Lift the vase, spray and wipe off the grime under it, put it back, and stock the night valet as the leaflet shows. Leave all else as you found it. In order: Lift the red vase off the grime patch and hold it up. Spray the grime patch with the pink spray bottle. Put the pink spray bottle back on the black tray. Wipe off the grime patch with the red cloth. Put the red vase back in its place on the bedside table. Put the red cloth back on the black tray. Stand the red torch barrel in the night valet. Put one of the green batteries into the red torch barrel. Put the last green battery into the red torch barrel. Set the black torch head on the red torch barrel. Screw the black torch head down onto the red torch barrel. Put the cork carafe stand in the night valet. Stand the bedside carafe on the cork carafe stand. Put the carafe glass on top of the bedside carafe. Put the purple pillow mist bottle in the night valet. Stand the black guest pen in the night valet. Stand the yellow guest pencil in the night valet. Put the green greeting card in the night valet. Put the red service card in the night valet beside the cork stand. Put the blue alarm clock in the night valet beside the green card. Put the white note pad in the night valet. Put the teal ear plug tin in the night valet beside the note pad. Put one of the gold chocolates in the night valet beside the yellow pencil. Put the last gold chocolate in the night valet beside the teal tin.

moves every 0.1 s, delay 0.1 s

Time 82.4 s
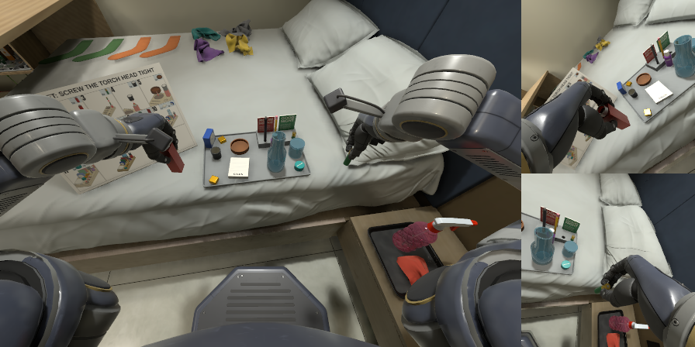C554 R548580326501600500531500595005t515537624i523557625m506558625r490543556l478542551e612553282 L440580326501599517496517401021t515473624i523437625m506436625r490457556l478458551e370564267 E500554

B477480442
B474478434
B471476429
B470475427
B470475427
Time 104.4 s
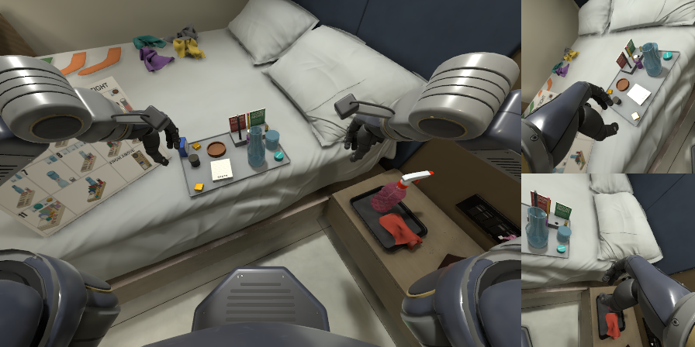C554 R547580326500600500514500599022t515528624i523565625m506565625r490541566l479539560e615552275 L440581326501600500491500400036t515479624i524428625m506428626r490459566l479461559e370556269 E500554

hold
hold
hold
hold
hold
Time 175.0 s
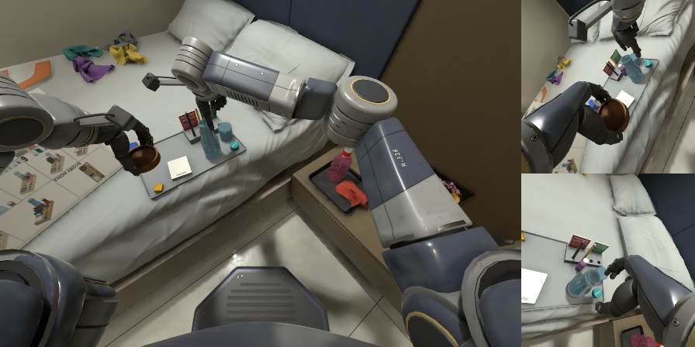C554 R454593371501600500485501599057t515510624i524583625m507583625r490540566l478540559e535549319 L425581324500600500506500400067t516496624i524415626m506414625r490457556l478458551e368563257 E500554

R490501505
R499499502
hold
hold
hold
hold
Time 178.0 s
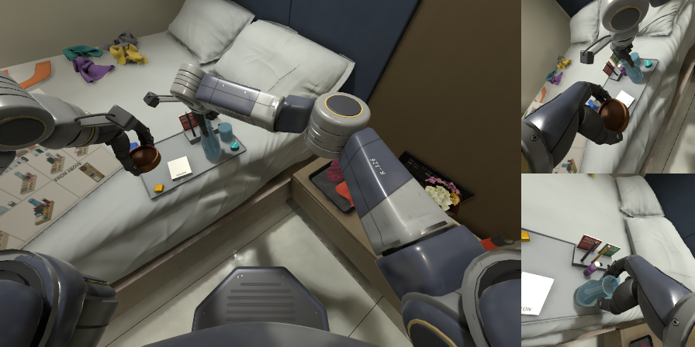C554 R449604374500600500482500598037t515519625i524572626m507572625r490540566l478540559e527555318 L425581324500600500505500400067t515497625i524415626m506414625r490457556l478458551e368563257 E500554

Rt501518496i499492498m499494498r500500498l501500498
Rt502528492i498486497m499488496r500500497
Rt503531490i498484496m500486495l501500497
Rt503531490i498483496m500485495r500500497 Lt502482500
Rr500500497l500500498
Rl500500498
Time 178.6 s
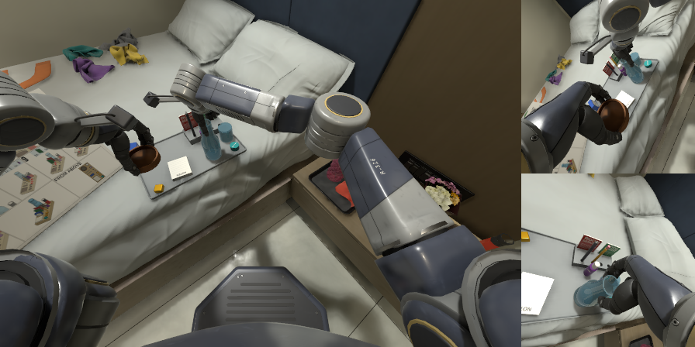C554 R449604374500600500482500598033t515522624i524571625m506571625r490540563l479540556e527555318 L425581324500600500505500400067t514496624i524415626m506414625r490457556l478458551e368563257 E500554

Rr500500497l500500498
R501498499
R501489499r500501497l500501498
R503479498
R517477491
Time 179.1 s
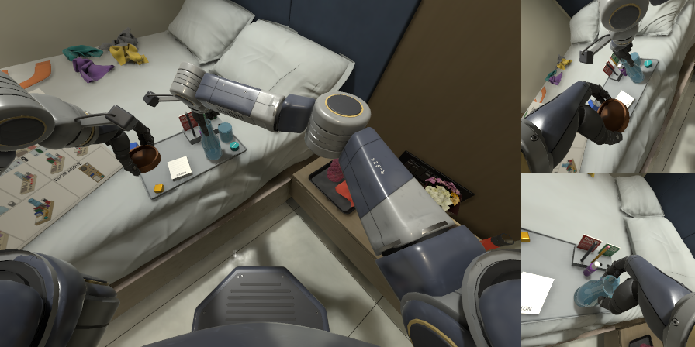C554 R449603374500600500482500598033t515522624i524571625m506570625r490540559l479540554e528554318 L425581324500600500505500400067t515497624i524415626m506414625r490457556l478458551e368563257 E500554

R533481483i498483495r499501498l500501498e537491507
R543485480e546491506
R546489478e550492502
R546491477499500500500r500502499
R546492477
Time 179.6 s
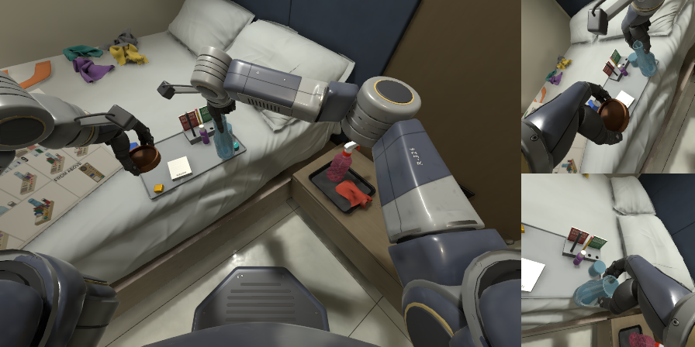C554 R466593366500600501482499598033t515522624i524571625m506570625r490542556l478542551e548549320 L425581324500600500505500400067t515497624i524415626m506414625r490457556l478458551e368563257 E500554

R546491478e546496492
R546491478e544495489
R546492477e543497486
R546492477e545498482
R546492477e543499479
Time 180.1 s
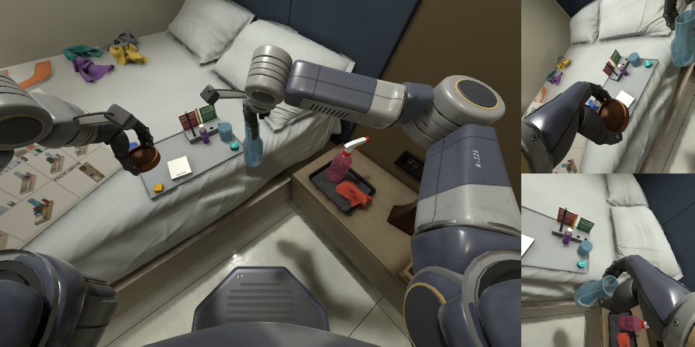C554 R491589354500600500482500598033t515522624i524570625m506570625r490543556l478542551e573547315 L425581324500600500505500400067t515497624i524415626m506414625r490457556l478458551e368563257 E500554

R546491478e542502476
R546491478e541502472
R546492477e539502468
R546492477e538504464
R546491478e537507460
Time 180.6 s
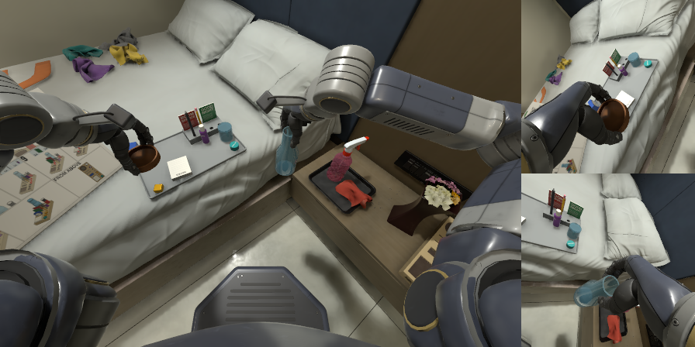C554 R516585342500600500482500598033t515522624i524570625m506570625r490543556l478542551e597547300 L425580324500600500505500400067t515497624i524415626m506414625r490457556l478458551e367563257 E500554

R546491478e534508456
R545492478
R545492478
R541492479t505531490i497483495
R525495487
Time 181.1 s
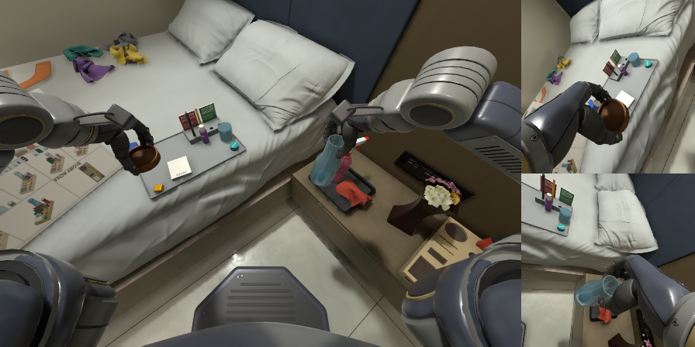C554 R541580330500600500482500598033t515522624i524570625m506570625r490543556l478542551e615554275 L425581324500600500505500400067t515497624i524415626m506414625r490457556l478458551e367563257 E500554

R508498496
hold
hold
hold
hold
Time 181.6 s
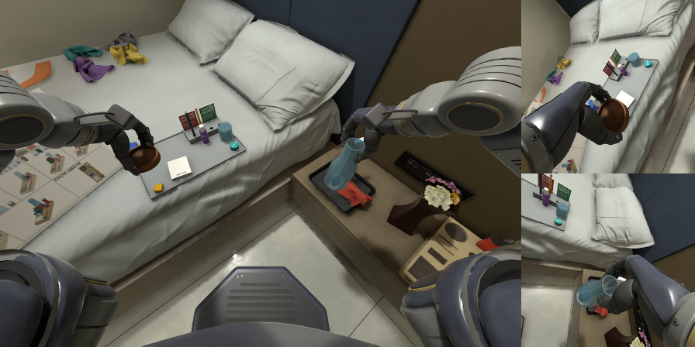C554 R548579326500600500482500598033t516522624i524571625m506570625r490543556l478542551e618557267 L425581324500600500505500400067t515497624i524415626m506414625r490457556l478458551e367563257 E500554

Rt502531490
R499499499
hold
hold
hold
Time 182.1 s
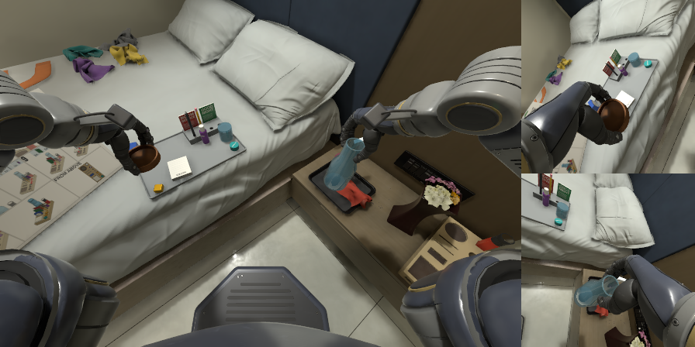C554 R547579326500600500482500598033t516522624i524571625m506570625r490543556l478542551e618557268 L425581324500600500505500400067t515497624i524415626m506414625r490457556l478458551e367563257 E500554

B500497497
Lt502481500 B500491489
B500483478
B499474467
B498465457
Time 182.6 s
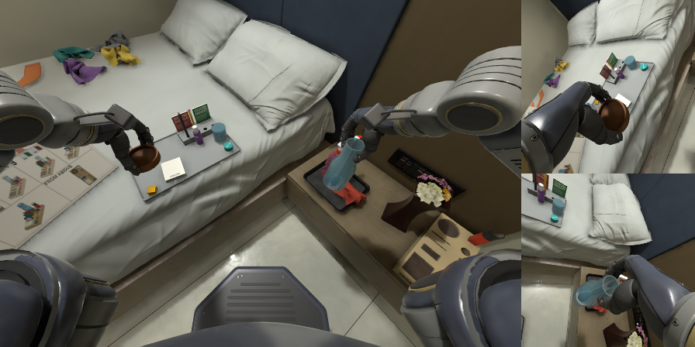C554 R547579326500600500482500598033t516522624i524571625m506570625r490543556l478542551e619557268 L425581324500600500505500400067t516496625i524415626m506414625r490457556l478458551e368563257 E500554

B498457447
B498452439
B497447433
B496444429
B496441426
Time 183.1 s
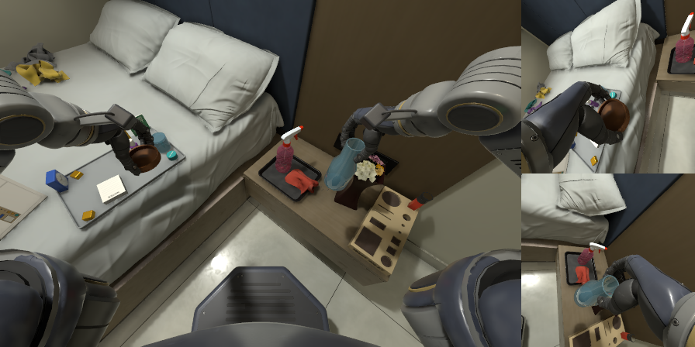C554 R547579326500600500482500598033t516522624i524571625m506570625r490543556l478542551e618557267 L425581324500600500505500400067t516496625i524415626m506414625r490457556l478458551e368563257 E500554

Rt501531490 B496440425
B495441425
B495443427
L499499498 B496446431
B497451437
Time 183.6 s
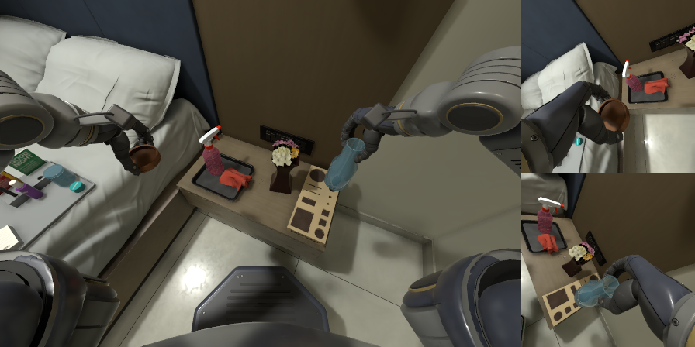C554 R547579326500600500482500598033t514522624i524570625m506570625r490543556l478542551e618557267 L425580324500600500505500400067t516496625i524415626m506414625r490457556l478458551e367563257 E500554

Lt500481499 B498457445
B499463454
B499471463
B499480474
B500489485
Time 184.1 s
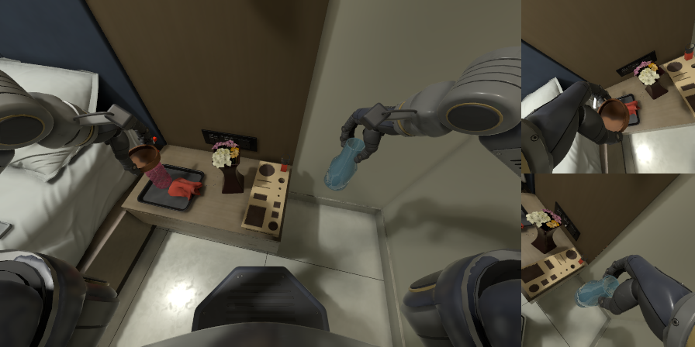C554 R547579326499600500482500598033t514522624i524570625m506570625r490543556l478542551e617557268 L425580324499600500505500400067t516496625i524415626m506414625r490457556l478458551e366563257 E500554

hold
R498499500
hold
Rt504531490m500485494
hold
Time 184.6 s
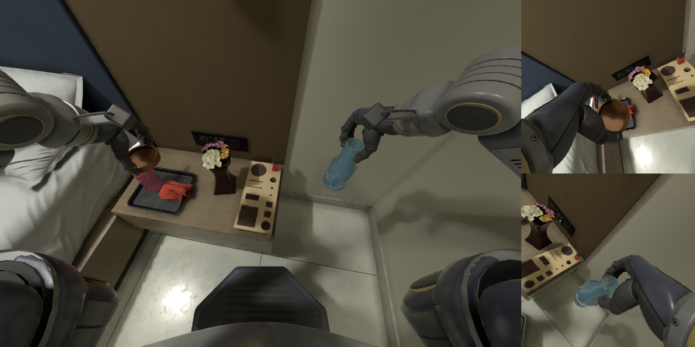C554 R547579326500600500482500598033t514522624i524570625m506570625r490543556l478542551e618557268 L425581324500600500506500400067t516496624i524415626m506414625r490457556l478458551e368563257 E500554

hold
hold
L515510513500499500500
L530520527
L535524532500499501500
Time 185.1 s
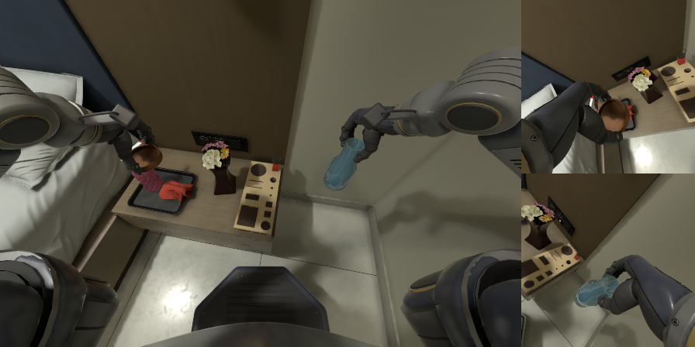C554 R547579327500600500482500598033t515522624i524570625m507570625r490543556l478542551e618557268 L428582326500600500506500400067t516496624i524415626m506414625r490457556l478458551e368562261 E500554

L534524532500498501500
L535523531e521498545
L535523531501498500500
L534523532501497501500
L534524532
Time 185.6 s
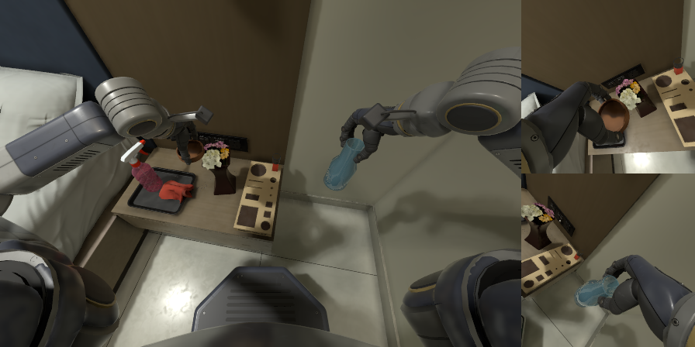C554 R547580326500600500482500598033t515522624i524570625m507570625r490543556l478542551e618557268 L447596344499600499509500400067t516496624i524415626m506414625r490457556l478458551e379562287 E500554

L534524531500498500500
L534524531500498500500e534507531
L534523532501498501500e536504529
L534523532
L534524531500498500500
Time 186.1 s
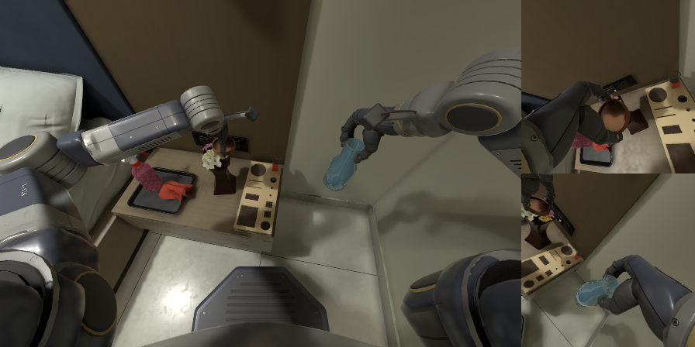C554 R547579326500600500482500598033t515522624i524570625m507570625r490543556l478542551e618557268 L466609362497600499513499401067t516496624i524415626m506414625r490457556l478458551e398565306 E500554

L534524532500498500500
L534523532501498500500
L532524531501498500500t499481499i499509499e544507514
L528527527e541508510
L522530521501499500500e535509506
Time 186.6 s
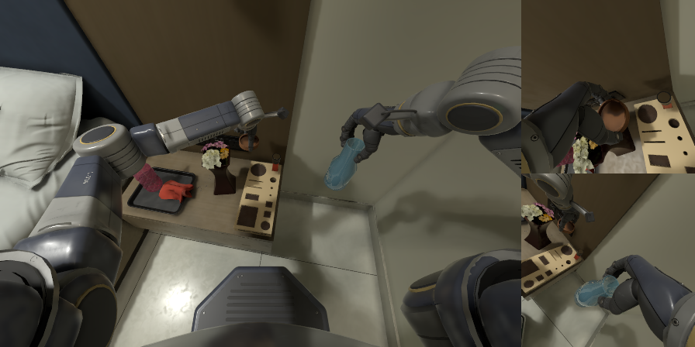C554 R547579326500600500482500598033t515522624i524570625m507570625r490543556l478542551e618556268 L485623380496600498516499401067t515496624i524415625m506414625r490457556l478458551e421570316 E500554

L512533512
L503534504
L499534501t502481500
Rt505531490 L499535500
L499535499
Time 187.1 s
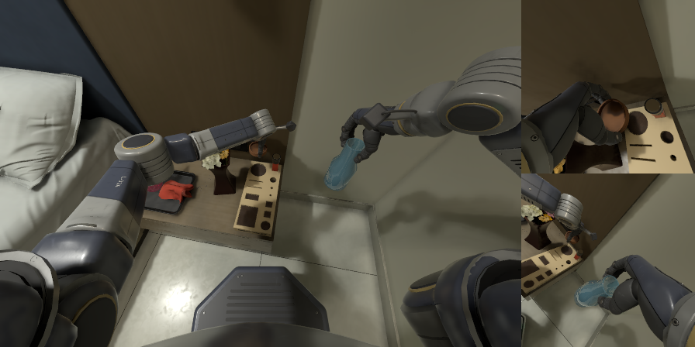C554 R547579326500600500482500598033t515522624i524570625m507570625r490543556l478542551e618556268 L491641386496600499517499401067t514496624i524415625m506414625r490457556l478458551e432578317 E500554

L499534499500500500500e510513496
L499534499e511512496
L499534499e512514495
L499534499e514515495
L500532499
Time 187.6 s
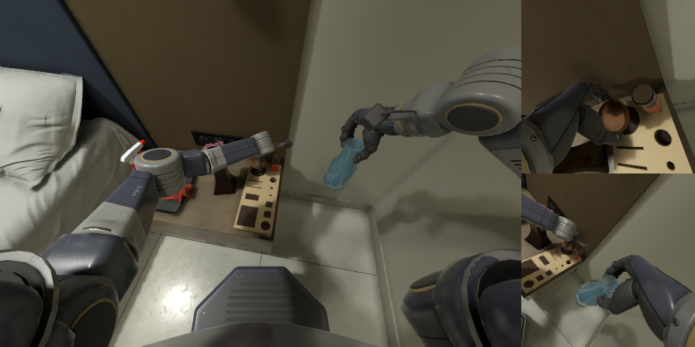C554 R547580326500600500482500598033t517522624i524571625m507570625r490543556l478542551e618557267 L491662386496600498517499401067t515497625i524415625m506414625r490457556l478458551e438586314 E500554

Rt502531490 L500521499
L499507500
L499500500
L500499499
hold
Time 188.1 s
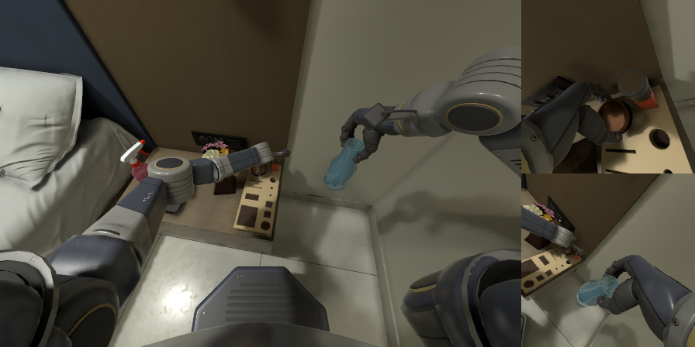C554 R547579326500600500482500598033t516522624i524570625m507570625r490543556l478542551e618556268 L491671386496600498517499401067t515497625i524415625m506414625r490457556l478458551e442590312 E500554

hold
hold
hold
L499499500
Rt501531490 L498499500
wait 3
L500502499499500501500
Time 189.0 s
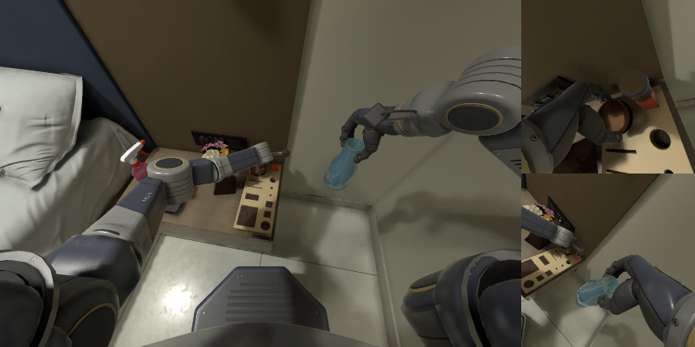C554 R547579326500600500482500598033t515522624i524570625m507570625r490543556l478542551e618557268 L491671386496600499517499401067t515497625i524415625m506414625r490457556l478458551e442590312 E500554

L500504500498500502500
L500504500499500502500
L500503500
L501502500
L502501500
